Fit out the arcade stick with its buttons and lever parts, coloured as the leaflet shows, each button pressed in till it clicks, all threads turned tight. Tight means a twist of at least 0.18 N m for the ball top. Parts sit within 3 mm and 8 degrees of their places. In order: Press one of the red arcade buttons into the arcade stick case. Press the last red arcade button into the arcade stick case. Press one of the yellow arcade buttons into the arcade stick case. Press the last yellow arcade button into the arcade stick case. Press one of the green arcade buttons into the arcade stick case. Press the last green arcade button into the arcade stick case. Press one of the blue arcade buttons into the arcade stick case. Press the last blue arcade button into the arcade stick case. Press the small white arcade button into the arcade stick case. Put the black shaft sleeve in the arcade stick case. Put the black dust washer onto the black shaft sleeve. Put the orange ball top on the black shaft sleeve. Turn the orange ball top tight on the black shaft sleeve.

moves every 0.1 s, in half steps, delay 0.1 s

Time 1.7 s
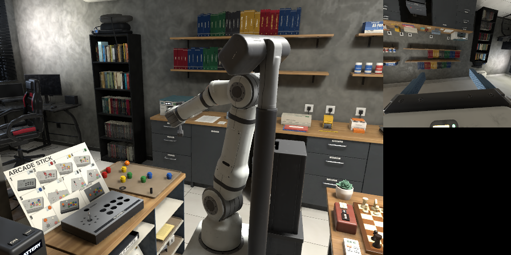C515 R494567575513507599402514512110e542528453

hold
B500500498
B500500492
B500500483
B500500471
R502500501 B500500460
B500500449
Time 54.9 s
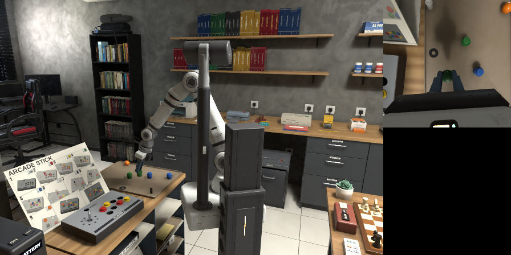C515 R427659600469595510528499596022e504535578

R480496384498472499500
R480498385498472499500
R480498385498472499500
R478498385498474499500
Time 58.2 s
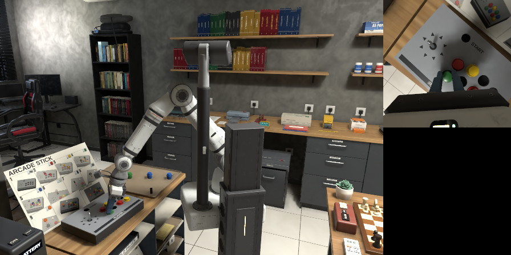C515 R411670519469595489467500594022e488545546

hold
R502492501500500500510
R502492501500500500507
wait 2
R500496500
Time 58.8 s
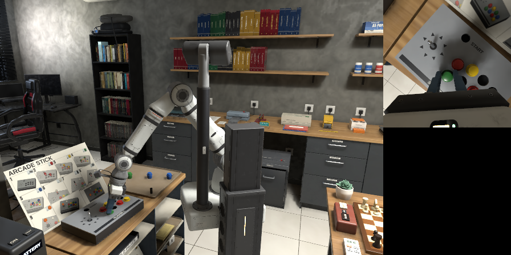C515 R411669519469595489467500594029e488545546

R499482504
R500464513500504500509
R499460548500510500500
R496468585500518500500
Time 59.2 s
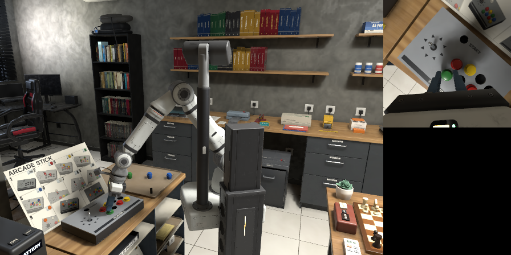C515 R411665520469595489467500594029e490543547

R493484614500522500500
R493494620500524500500
R493502622500526500500
R494504623502526501500
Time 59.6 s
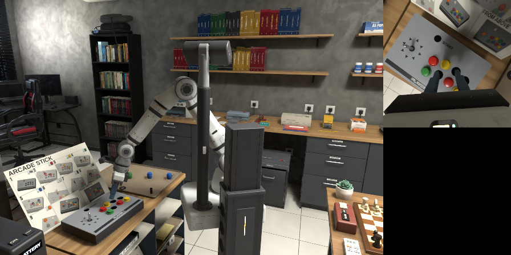C515 R410661539468595493480500598038e493540555

R494506625502526501500
R494506623502526501500
R494506623500528500500
R494506623502528501500
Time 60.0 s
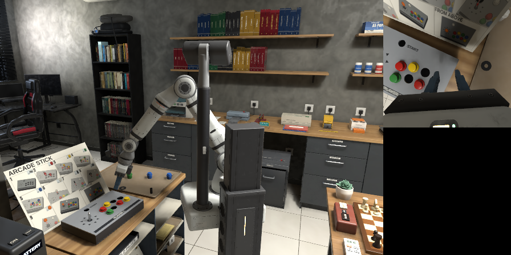C515 R410662563467594499498500600038e493540565

R494506623502526501500
R494506623502526501500
R494504623500526500500
R494504623502526501500
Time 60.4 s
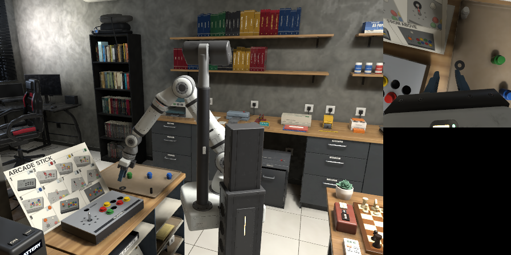C515 R409663585467594505514500599038e491541574

R493506622501524503500
R493508620501524503500
R494514618502522501500
R495520608502520501500
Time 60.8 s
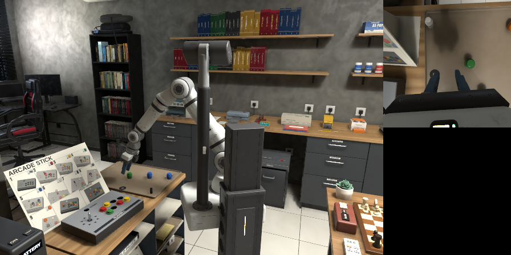C515 R408665612468594511533500594038e489544584

R498528580502514501500
R499530546500508500500
R498520518
hold
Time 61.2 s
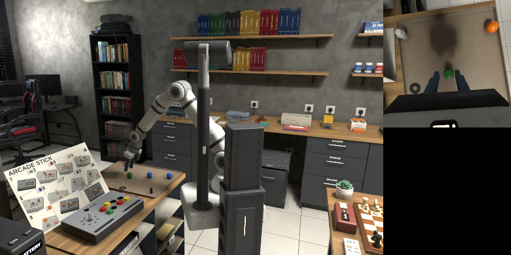C515 R408670628469594514543500590038e486549592

hold
hold
hold
R501512498
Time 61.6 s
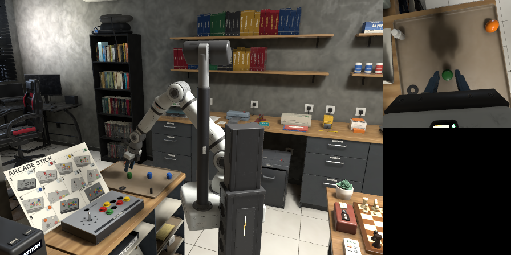C515 R408671629469594515543500590038e485550593

R501522498502502501500
R501526498
R500520500
R502510501
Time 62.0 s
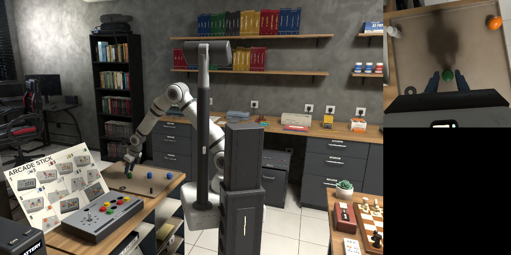C515 R408675629469594516544499590038e483551593

hold
R500500500
R500500500500500500462
hold
R500500500
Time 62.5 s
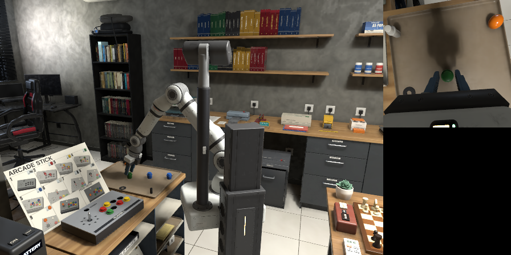C515 R408676629469594516544499590038e482552593

hold
hold
hold
hold
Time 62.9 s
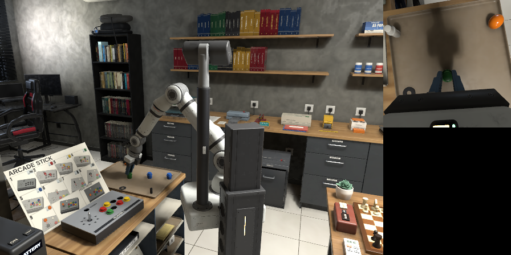C515 R408676629469594516544499590023e482552593

hold
R500482494500498500500
R501464484500496500500
R502454450500492500500
R503458417500486500500
R501468391501480498500
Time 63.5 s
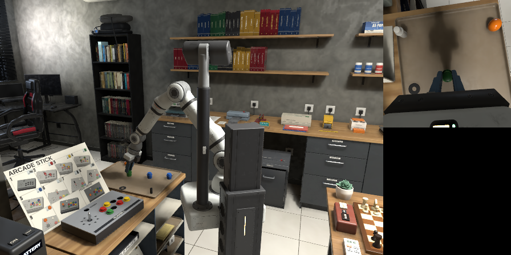C515 R408670625469594515541499591023e485548590

R502474382500476500500
R502482380498476499500
R502484380498476499500
R501484380498476499500
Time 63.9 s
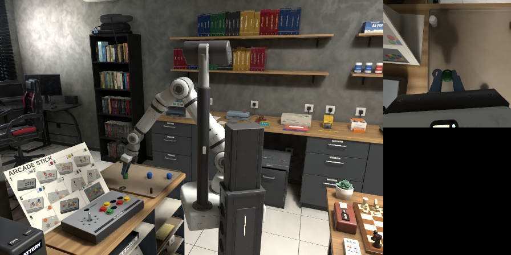C515 R408665603467594510527499596023e490543580

R501486378500474500500
R503484379500474500500
R503486379498474499500
R503484379498474499500
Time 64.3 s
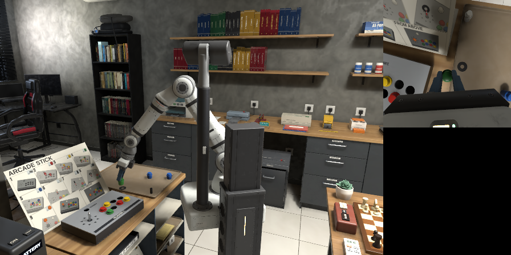C515 R408662579466594505511498599023e492540570

R503486379497474501500
R502490382499474502500
R501494391500476500500
R501504416498482499500
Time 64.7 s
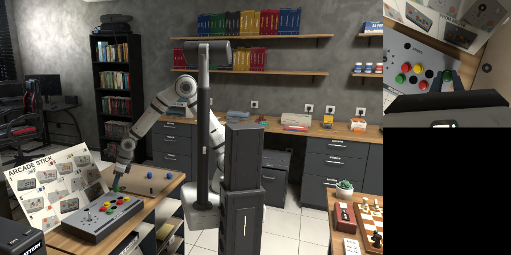C515 R408659558466594499495499600023e494539561

R502512446498490499500
R502512475
R501506492500498500500
hold
